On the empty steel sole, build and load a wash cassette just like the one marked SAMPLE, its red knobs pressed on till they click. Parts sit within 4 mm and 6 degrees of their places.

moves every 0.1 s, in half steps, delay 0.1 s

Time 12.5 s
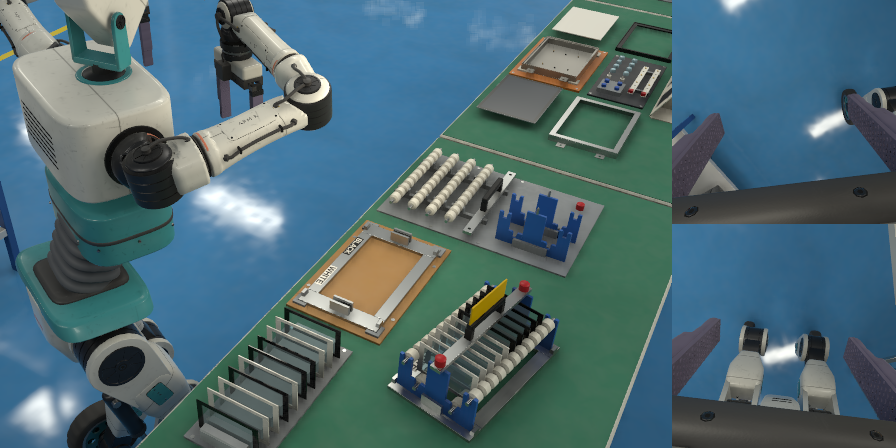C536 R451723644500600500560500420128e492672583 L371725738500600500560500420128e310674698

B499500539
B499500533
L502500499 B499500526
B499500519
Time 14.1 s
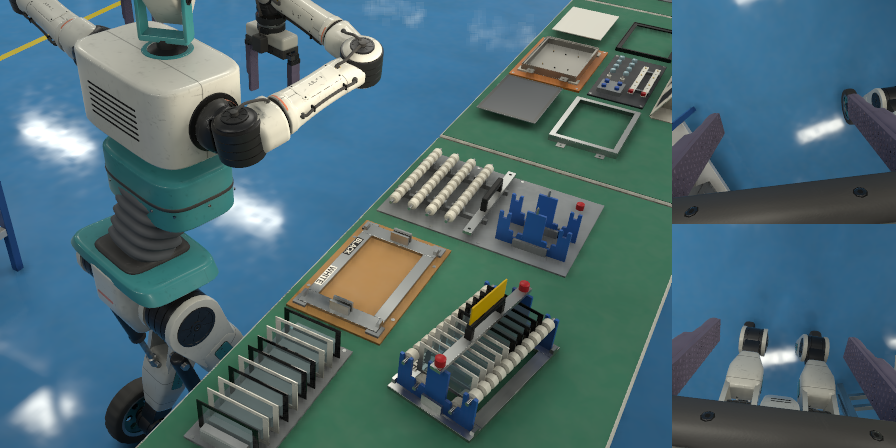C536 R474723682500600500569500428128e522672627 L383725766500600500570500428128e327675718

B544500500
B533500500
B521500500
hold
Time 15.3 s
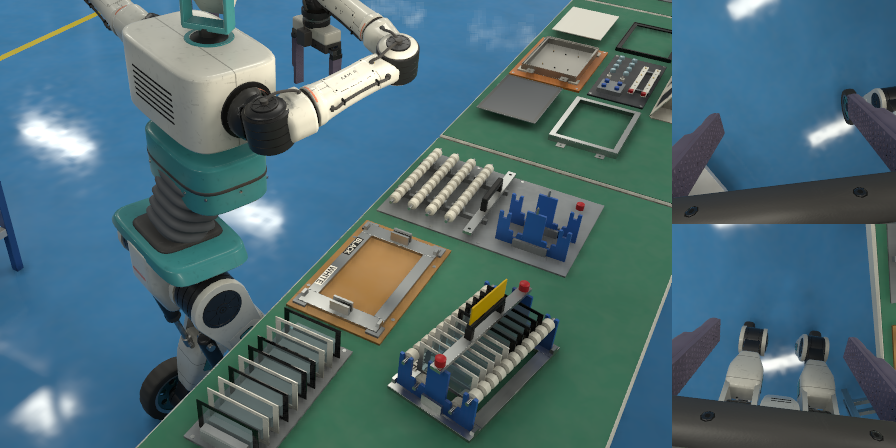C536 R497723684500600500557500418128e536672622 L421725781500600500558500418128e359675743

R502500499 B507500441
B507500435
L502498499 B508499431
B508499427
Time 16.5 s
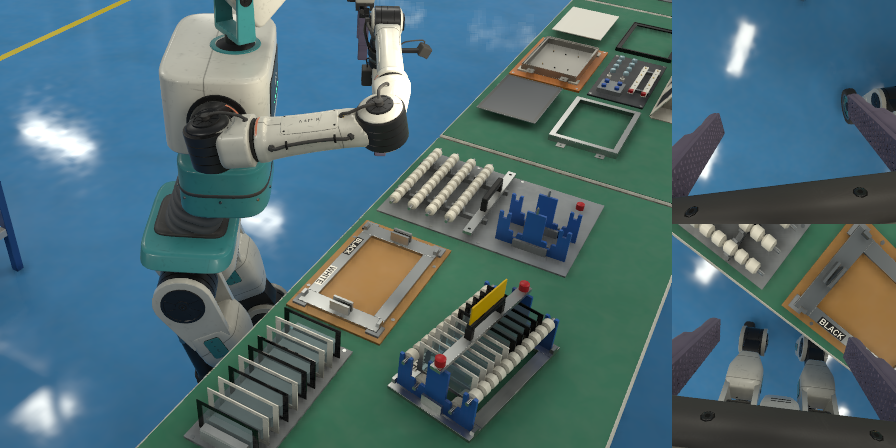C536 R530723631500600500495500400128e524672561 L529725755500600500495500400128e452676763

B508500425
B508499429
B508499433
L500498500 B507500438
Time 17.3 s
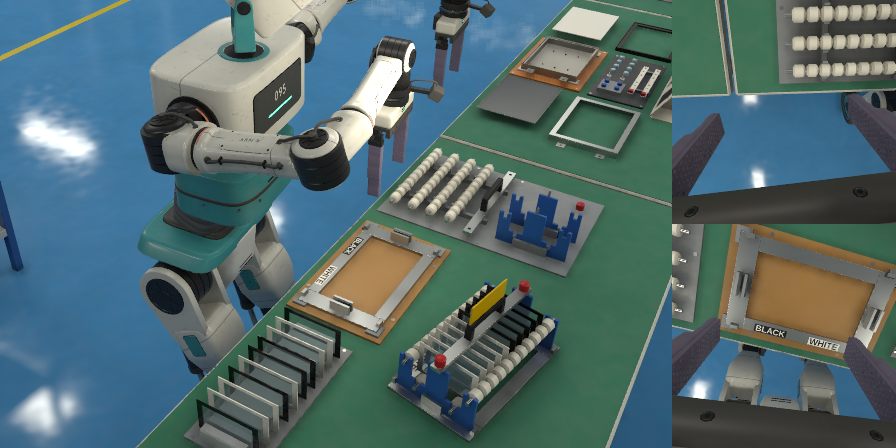C536 R531723592500600500455500411128e495672528 L580725705500600500455500410128e517676742

L500500502 B503500470
R500500502 B503500477
B502500484
L500500502 B501500492
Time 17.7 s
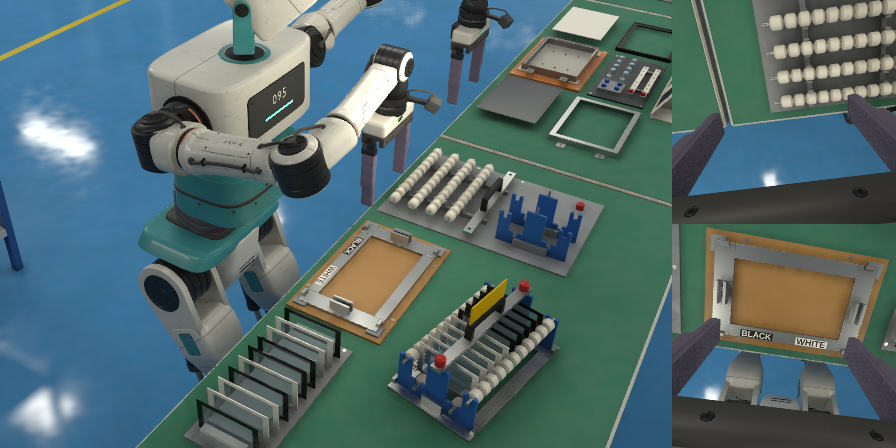C536 R529723585500600500449500414128e488672524 L586725694500600500449500414128e526675735

hold
hold
hold
hold
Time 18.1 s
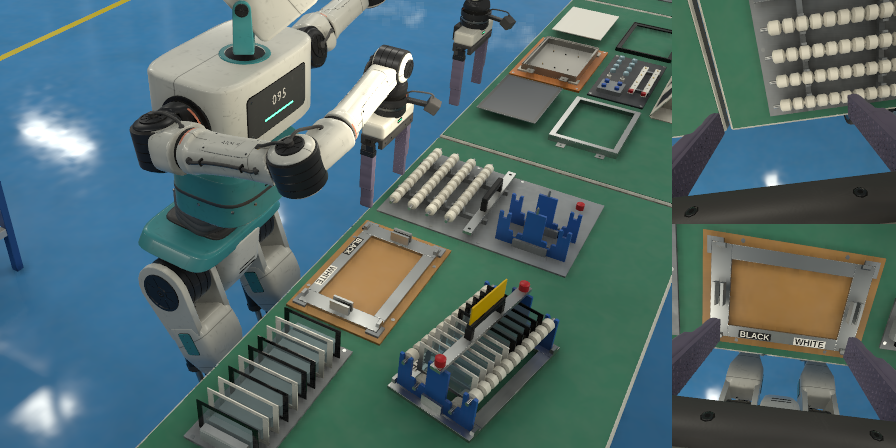C536 R529723585500600500448500414128e488672524 L586725694500600500449500414128e526675735

E497500
E479501
E449502
E417504
E398505
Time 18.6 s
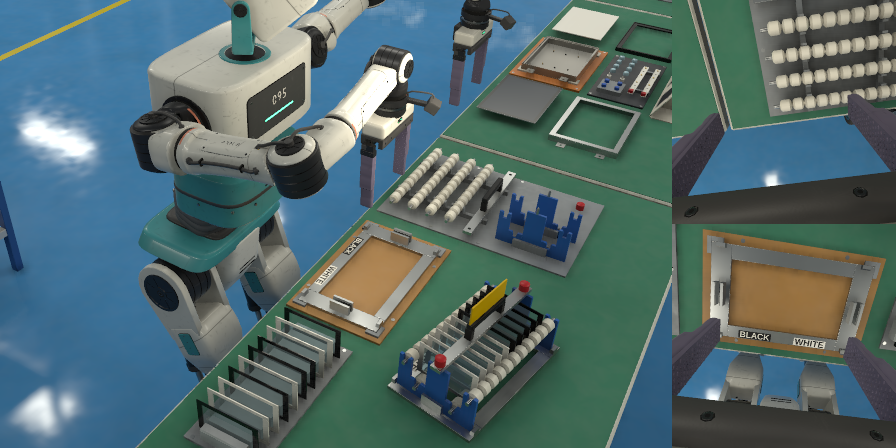C536 R529723585500600500448500414128e488672524 L587725694500600500449500414128e526675735

E397505
E416504
E448502
hold
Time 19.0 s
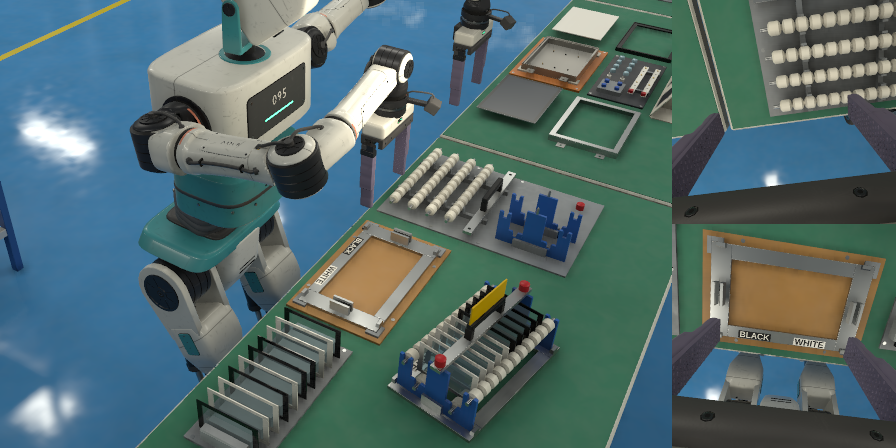C536 R529723585500600500448500414128e488672524 L587725694500600500449500414128e526675735

hold
hold
hold
hold
hold
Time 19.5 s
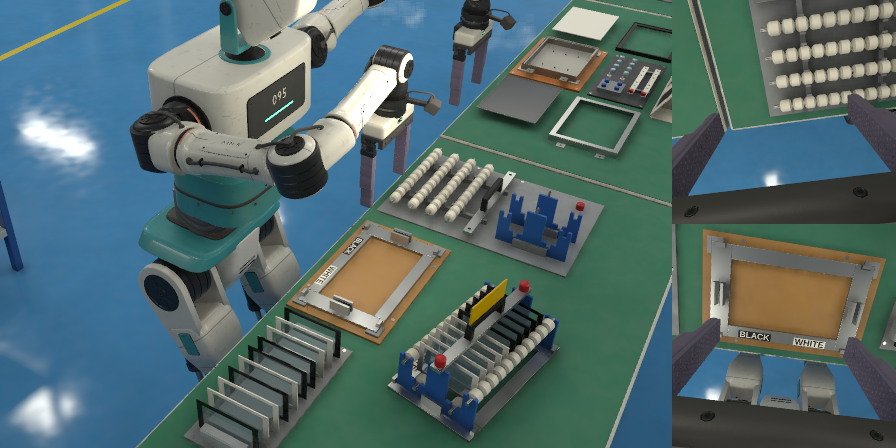C536 R529723585500600500448500414128e488672524 L587725694500600500449500414128e526675735

R488504484500500500460e484488481 L484512505499500498460e473472509
R475506466500500500460e468480463 L468526512499500498460e448446515
R463508450500500500460e458494450 L450536518498500497460e431442518
R453512433e447512436 L435552523498500497460
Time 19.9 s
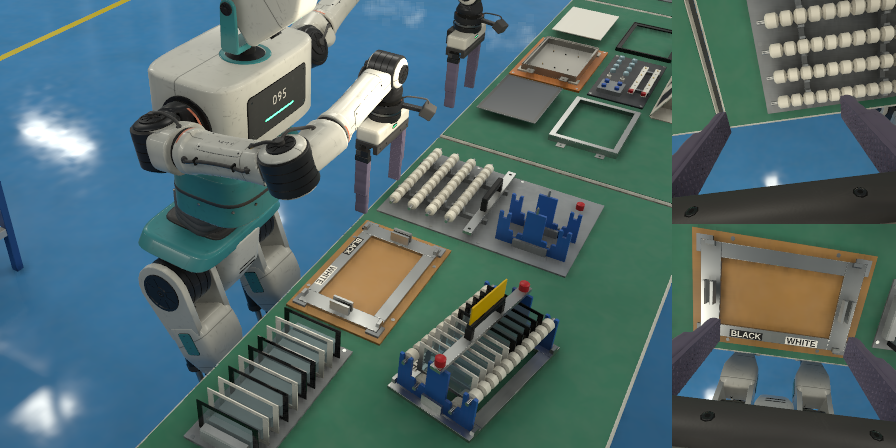C536 R524724578501600500448500414128e482670517 L580730696502600499448500414092e516666738

R444516422e433516428 L430560519497500495460
R441516417501500502460 L435558511497500495460
R441518417499500503460 L457548491496500498460
R442516418498500501460 L486536464496500498475
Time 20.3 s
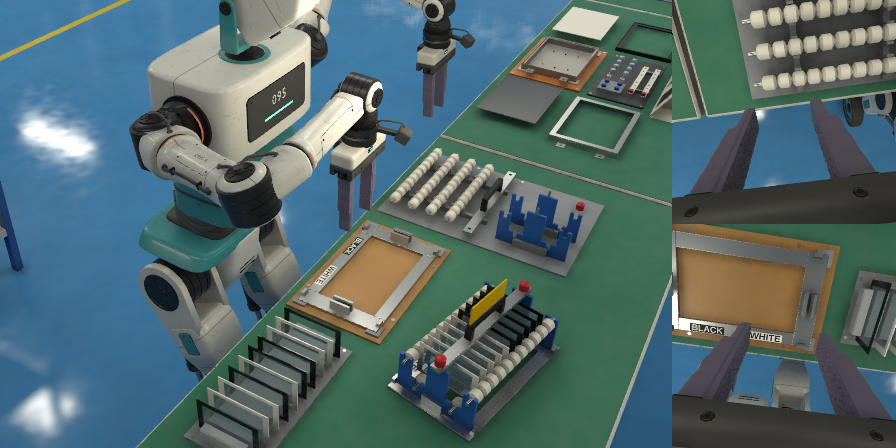C536 R511728560501600501448501414048e466675501 L567742698505600497449500414036e502659740

R442516418498500501467 L514524438497500495500
R441518417 L536510420497500495500
R443516417 L549502410498500497500
R442516418 L554500407497500495500
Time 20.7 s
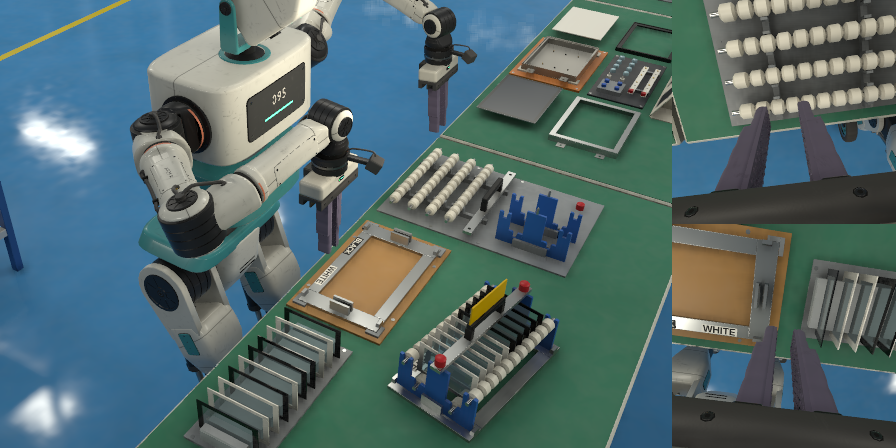C536 R500731544501600500448501414015e450678493 L572745684508600495448500414029e511664740

R442516418e398514482 L554500407497500495500
R441516417e393512490 L554500407497500495500
R442516418e396514497 L554502407497500495500
R442518418e404514507 L554502407497500495500
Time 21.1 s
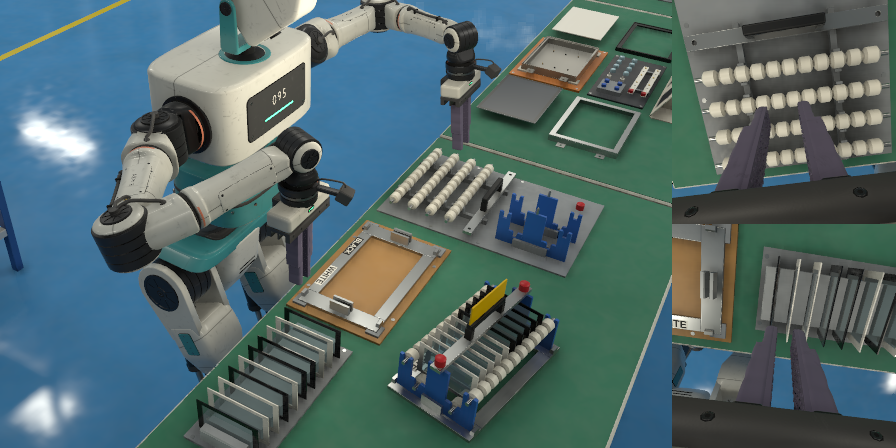C536 R485735524501600500448501414015e420683489 L585746661512599492449500414029e538697727

R443516420e405508513 L553500405498500492500
R445514424e417508517 L552500404498500492500
R456512438 L553500405497500495500e552520412
R471510459 L554502407497500495500e544508415
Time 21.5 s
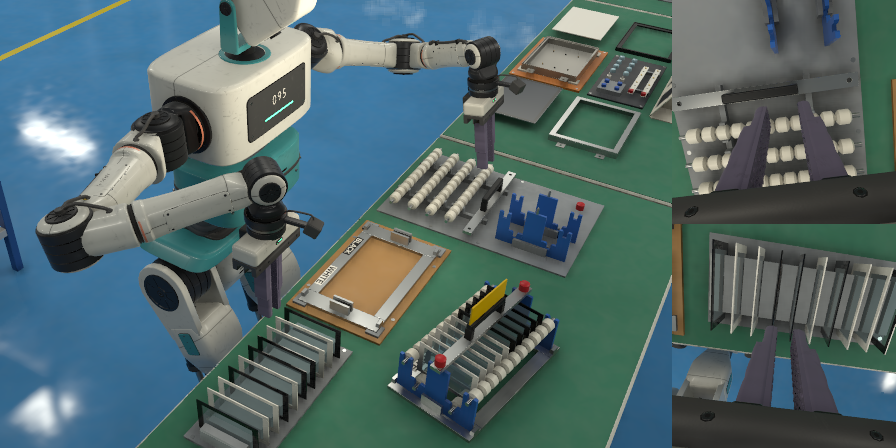C536 R475738509501600500448501414015e404685491 L595746643515598491449500414029e549709711

R487504478 L554500407496502493500e537506415
R495500491 L554502407496502493500
L551506414498500492500
R500500500 L544512422498500492500
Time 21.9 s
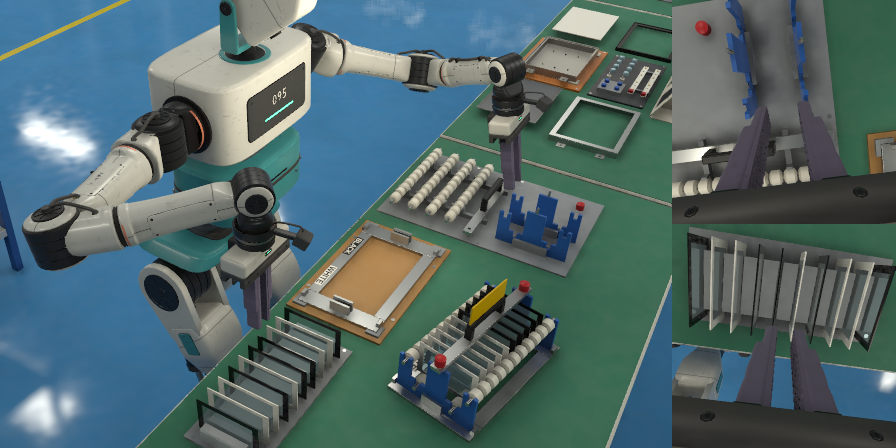C536 R472739505500600500448500414015e399686493 L607746622518598489449500414029e558710691

L533514443
L519514470
L508512490
hold
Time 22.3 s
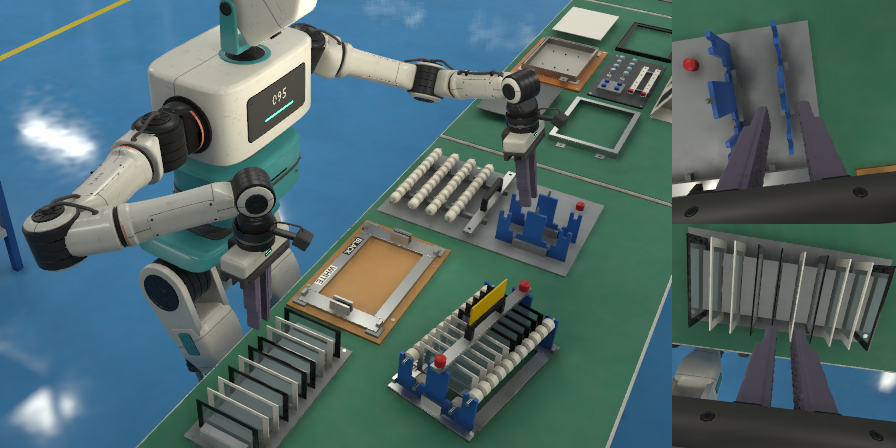C536 R472739504500600500448500414015e399686493 L613749612521597488449500414029e560710678

hold
hold
hold
L511518496
L522534489
